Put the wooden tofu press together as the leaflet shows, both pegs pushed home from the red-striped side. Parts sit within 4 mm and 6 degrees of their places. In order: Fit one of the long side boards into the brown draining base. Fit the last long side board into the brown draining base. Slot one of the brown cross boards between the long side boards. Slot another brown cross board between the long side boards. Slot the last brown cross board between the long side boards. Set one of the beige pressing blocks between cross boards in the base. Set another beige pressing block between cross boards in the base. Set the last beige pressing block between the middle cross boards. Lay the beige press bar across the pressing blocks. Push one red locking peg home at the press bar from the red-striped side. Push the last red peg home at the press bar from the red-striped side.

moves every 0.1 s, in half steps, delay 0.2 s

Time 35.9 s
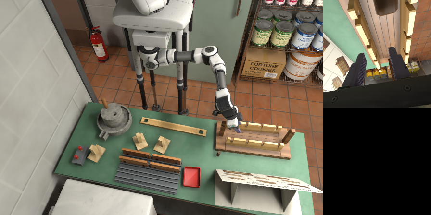C554 R584791416545589492516500599040e552746510

R404514446
R403514448500502500500
R402516452
R398516455499502502500e474502442
R398516459e471500443
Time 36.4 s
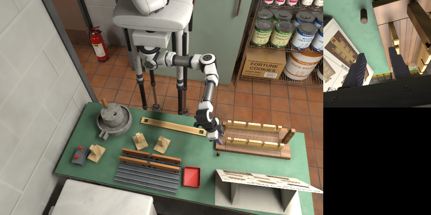C554 R559795401544589492517500599040e547747494

R397514461500502500500e467504440
R395516462e465506441
R396516465e460506440
R394516469e458506444
R394514471499502502500e455510442
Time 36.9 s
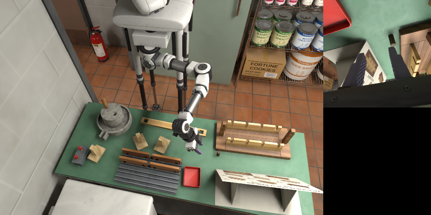C554 R532799390544589492518500598040e539748478

R393514473e452508445
R392516475e446510443
R391516476e440510442
R393514477500502500500e438512445
R399512479e437494454
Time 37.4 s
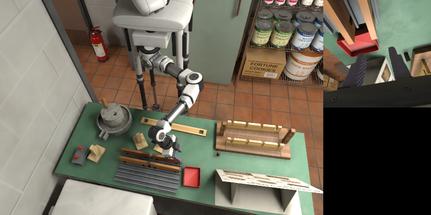C554 R503803382543590491519500598040e526750463

R408514480e435482460
R429508484e447490468
R452506490e467500481
R476504496
hold
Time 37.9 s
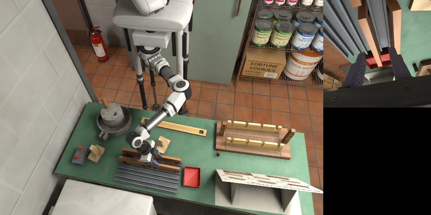C554 R477806377544590492520500598040e508749450

hold
hold
R508520496499502502500
R515540491
R522548493
R520544494
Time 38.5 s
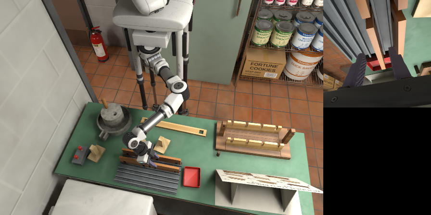C554 R476810376543590491521500598040e509752450

R517538497
R514530497
R508518498
hold
hold
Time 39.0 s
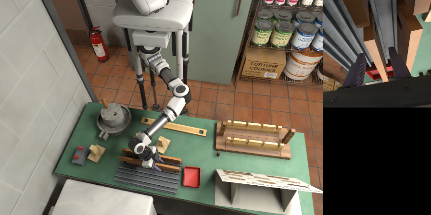C554 R481820375543590491520500598040e511757450

hold
R500500500502500501460
hold
hold
hold
hold
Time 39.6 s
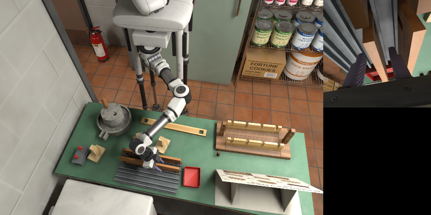C554 R481820375542590491520500598040e511757450

hold
hold
hold
R500488500e499484502
R500466500500502500500
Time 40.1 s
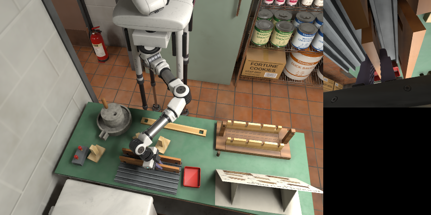C554 R481820375542590491520500598011e511757450

R500438500498506499500
R498414499500514500500
R509402501500520500500e514448519
R528402509500522500500e530442534
R552416520500526500500
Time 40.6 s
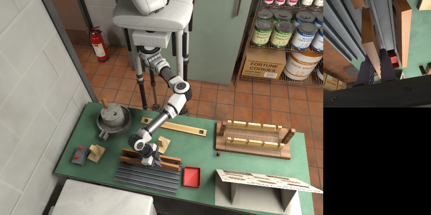C554 R481808375542590489526500597011e512751451

R572436528501528498500
R587456535503528499500
R593470537503526499500e573484579
R596478539500526500500e571490585
R596480539500526500500e566496586
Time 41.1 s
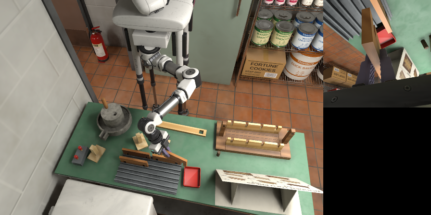C554 R498787381537590478550500586011e529739469

R596480539502526501500e558502586
R596482539502526501500e551504586
R598482540501526498500
R598482540501526498500
R595480541500526500500
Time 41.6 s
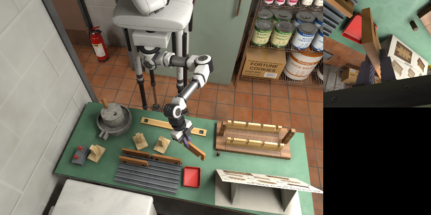C554 R521783391531590470568501573011e542739488

R595480541500526500500e529514576
R595482541500526500500e522512572
R596482539500524500500e518516564
R595482541503526499500e514520555
R595480538501526498500e511520548
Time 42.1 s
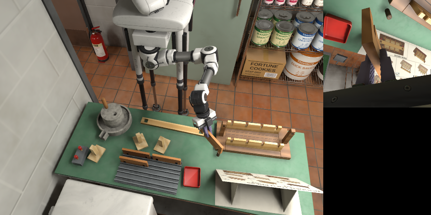C554 R546777402524590462584501554011e551743509

R595482541500526500500e509516542
R595482541500526500500e506516535
R595480541500526500500e504514527
R595482541500526500500e504512512
R593488540500528500500e502510508
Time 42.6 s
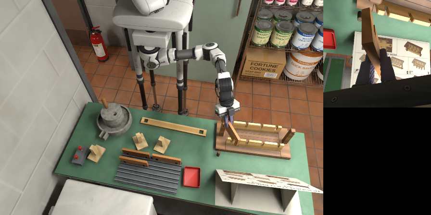C554 R574772414513590457595500531011e554749522

R592500542501530498500e502510497
R586524537501532498500e503520492
R570556532500532500500e505532492
R548578522500530500500
R527588513501526498500
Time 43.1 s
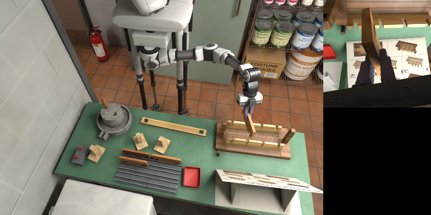C554 R596771423503589455600500507011e555752522

R511580505501518498500
R502560501500512500500
R499534502
R499514502500502500500
hold
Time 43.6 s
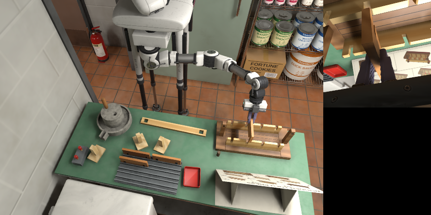C554 R603791426494589456599500486011e556763522

hold
R497508501497502501500
R496516502494502501500
R499518502e500508514
R500516500e500502507
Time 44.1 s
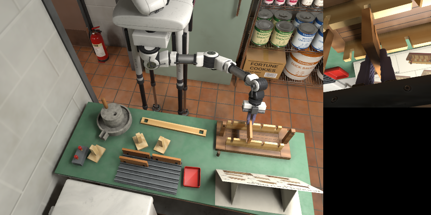C554 R603795427493589454599500484011e556767523

R500516500
R500520500
R500530500
R500542500
R500548500
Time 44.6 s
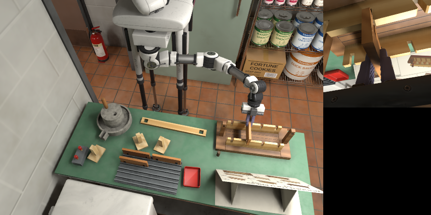C554 R603800427493588454599500485011e556769524

R499546502
R499542502
R500534500
R498524499
R498516499e501500503
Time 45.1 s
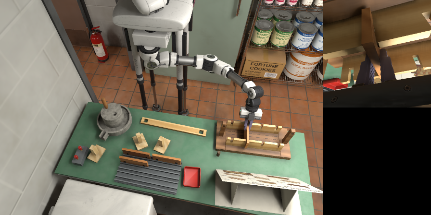C554 R603811427493588454599500485011e555775525

R500510500e501498503
hold
hold
R500502500500502500529
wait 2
R500502500500500500500
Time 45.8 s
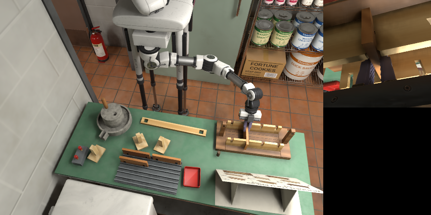C554 R603814427493588454599500485011e555776525

hold
hold
hold
hold
R501484510
R502466518
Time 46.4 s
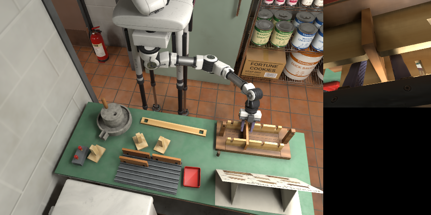C554 R603814427493588454599500485040e555776525

R505448522
R506442520
R503452514
R501466506
R499482502e502482501
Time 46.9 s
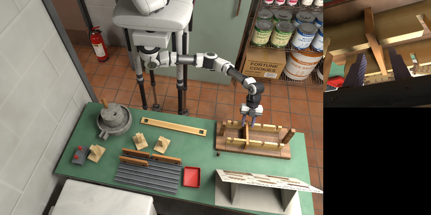C554 R604803431493588453599500485040e556771528

Re502488501
R500500500
hold
hold
hold
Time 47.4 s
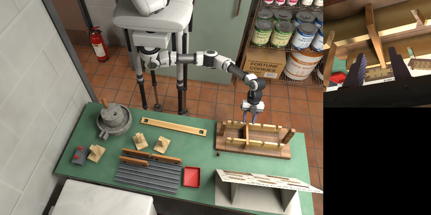C554 R603800432493588454599500484040e556769529

B499501500
B497506500
B495512500
B492519500
B490525500
B488531500
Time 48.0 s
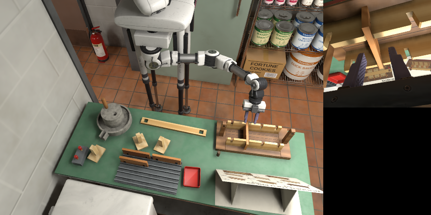C554 R607800432493588454599500484040e558769529

B486535500
B484538501
B483540501
B483541500
B483542500
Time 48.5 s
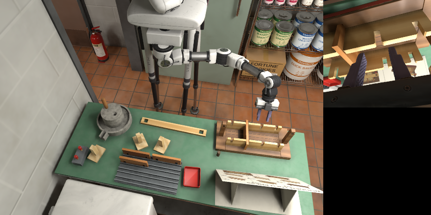C554 R626800436493588454599500485040e576769533

B484541500
B484539501
B485536501
B487532500
B489527500
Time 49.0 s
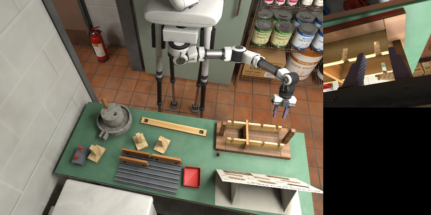C554 R651800441493588454599500485040e603769538

B492521500
B494515500
B496509500
hold
hold
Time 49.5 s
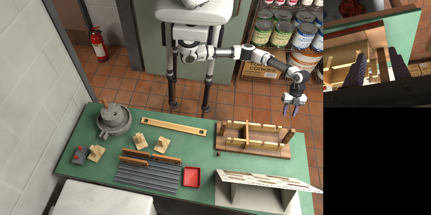C554 R662800443493588454599500485040e614769540

hold
hold
hold
hold
hold
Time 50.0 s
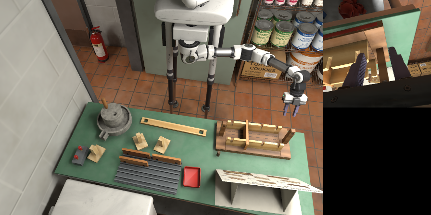C554 R662800443493588454599500485040e614769540

R476500489500506500503
R450502477500512500500
R425502465500516500500
R408502458500520500500e501506491
R398502455500524500500e500500488
R398502455500524500500
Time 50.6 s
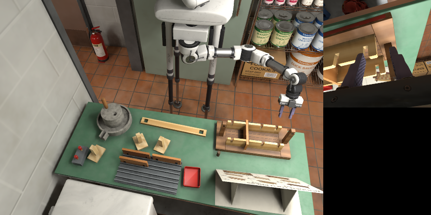C554 R653800439490588454598500478043e614771540

R399502453500524500500
R399502453500524500500
R398502455500524500500e499500466
R398502455501522503500e497498460
R398500455501522503500e495502456
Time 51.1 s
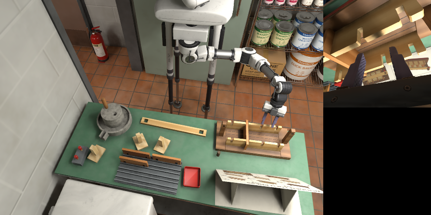C554 R626801427481588458590499457043e614773534

R398502455500524500500e494502455
R400502456500524500500e492500447
R399502457500524500500e490498446
R398502459500524500500e487502446
R397502461500524500500e485498442
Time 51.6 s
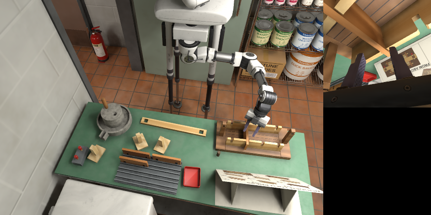C554 R599801415472589463579500439043e612772523

R397502464500522500500e482500440
R396502465500522500500e481496442
R395500467500524500500
R394502469500524500500
R394500469499524502500e470496437
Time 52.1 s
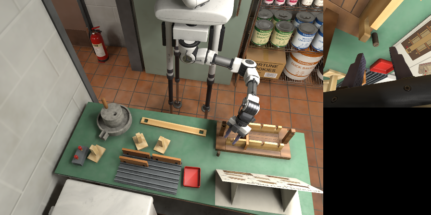C554 R571802404465589470565500424043e608771507

R394502471499522502500
R395502474500522500500
R392502475500524500500e456500433
R391502476500524500500e454494436
R392502479500522500500e451492439
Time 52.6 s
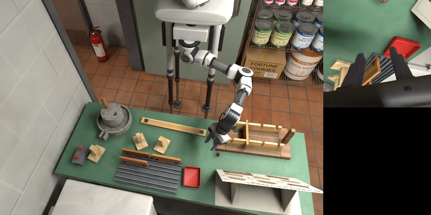C554 R540802396459589479545500410043e597771486

R393500480500522500500e445492438
R392500482500524500500e440498439
R391502484500524500500e436494441
R391502484500522500500
R393502485498522499500
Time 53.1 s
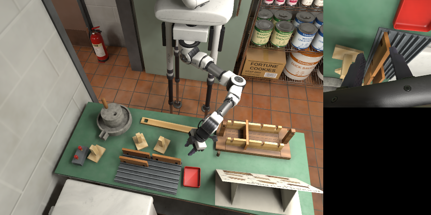C554 R515802391456589488526500404043e585769473

R393502485497524501500
R393502485499524502500
R393500485500522500500e411488456
R392500486500522500500e405484459
R393502485500522500500e397486464
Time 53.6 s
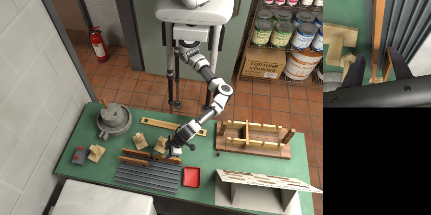C554 R486803386454589498505500400043e564769458

R399508486500522500500e396492470
R408510487498520499500
R434514490498516499500
R461516494500512500500
R485512497
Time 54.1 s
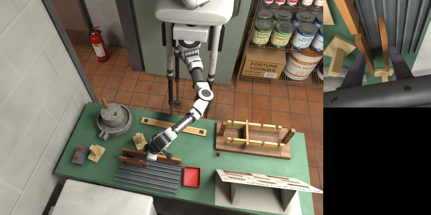C554 R456805382455589508483500402043e533766449

R496504499
hold
hold
R491518496498498503500
R481536492498498506500
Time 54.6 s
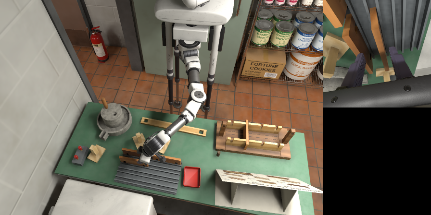C554 R453807382456589510479501402043e530767449

R477546495
R478542500501500503500
R482536502499500502500
R486526503
R491516503
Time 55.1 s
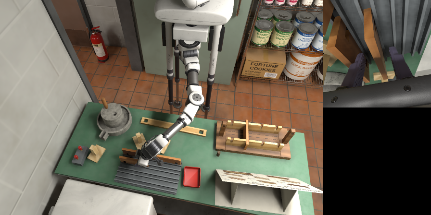C554 R449816381453588509480500402043e528772449

hold
hold
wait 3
R501500498
hold
hold
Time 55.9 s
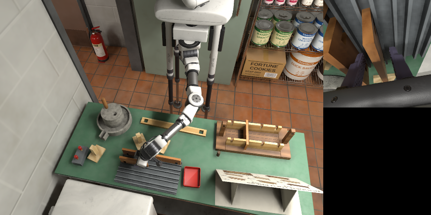C554 R447819381452588509480499402043e527774449

hold
R500500500500500500460
R500500500500500500460
R500500500500500500460
hold
R500500500500500500471
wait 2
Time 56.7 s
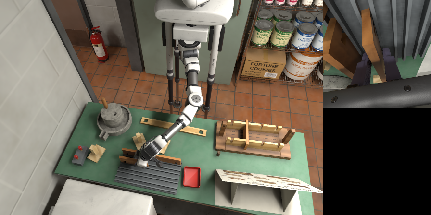C554 R447819381452588509480499402015e527774449

hold
R500486500e501484498
R500464500500498500500
R501434498500492500500
R501410498500484500500
R520402499500478500500
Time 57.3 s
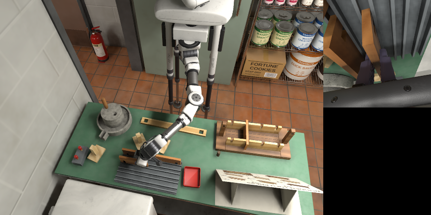C554 R447814381453588508481499402011e528770449

R554416502500472500500e568456506
R584440503502470501500
R603466508502470501500
R610486508502472501500e609500531
R613498507502474501500e605504538
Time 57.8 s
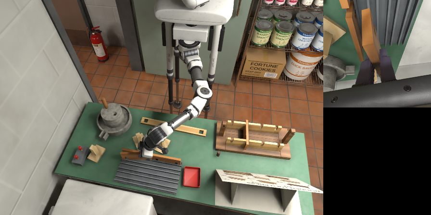C554 R457794381452588498502499400011e540762450

R613500507502474501500e593502537
R613500507501474498500e587506543
R614500508501474498500e584500548
R615502511500474500500
R614500513500474500500
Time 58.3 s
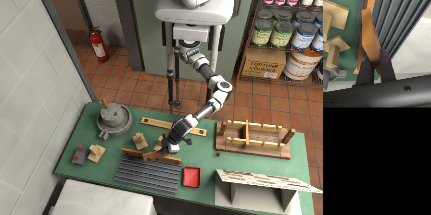C554 R487792383454588487527500404011e567762460

R613500514503474499500e570504558
R612500516503474499500e564498559
R612500519501474498500e560500561
R613502521501472498500e558504564
R612500523500472500500e554502567
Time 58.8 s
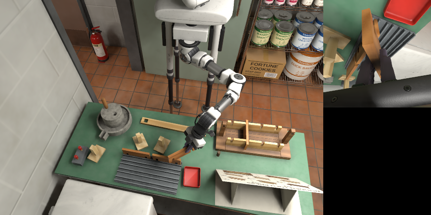C554 R517792387458588477549500413011e587763474

R611500528500474500500e550498569
R612502530500474500500
R610498529500474500500
R610500534503474499500e536502569
R610500536503474499500e531498566
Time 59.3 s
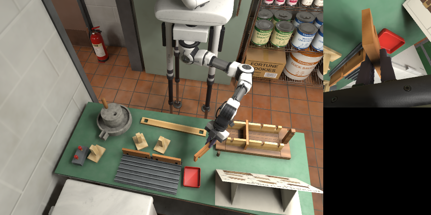C554 R547793394466588467569500428011e601764493

R608500540501472498500e530500570
R607500541500474500500e526504570
R606500543500474500500e523502568
R607504544501474498500e518504567
R606500543501474498500e515502565
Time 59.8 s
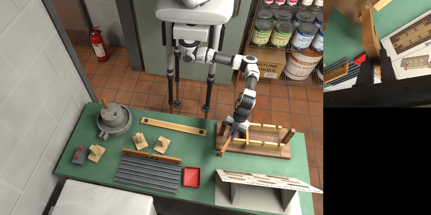C554 R576792404475588460585500447011e610765511

R606498546500472500500e512500563
R606498546500472500500e509498556
R603500544501474498500e506500552
R597500542501476498500e504500545
R583500538500480500500e503498535
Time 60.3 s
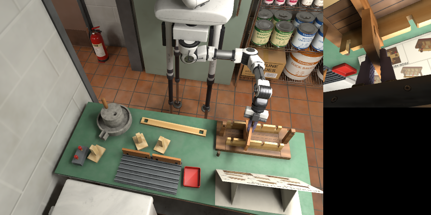C554 R604793416485588456595501470011e613765528

R559502527500486500500e501498524
R534500513501490498500
R516500505
hold
hold
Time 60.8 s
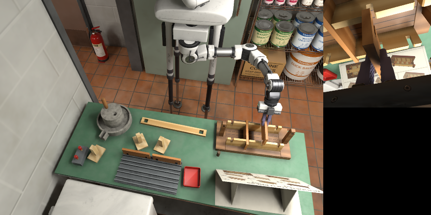C554 R623793424493589455599500485011e614765536

hold
R497508501496502502500
R496516499494502501500
R498518499
R498518499
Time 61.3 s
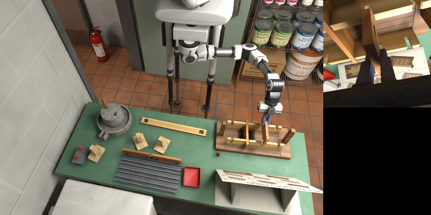C554 R623794424493588453599500485011e614766536

R500518500499500502500
R500520500
R500530500
R499542502
R499548502e498522506
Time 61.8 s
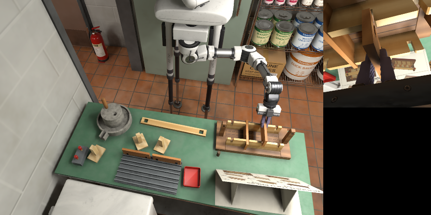C554 R623799424492588452599501485011e614770538

R500546500e498518506
R500542500
R497536501
R497524501
R499518502
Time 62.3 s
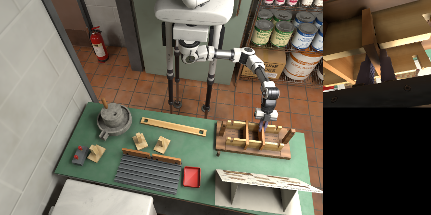C554 R623811424493588452599500485011e614776539

hold
hold
R498504499500500500529
hold
hold
hold
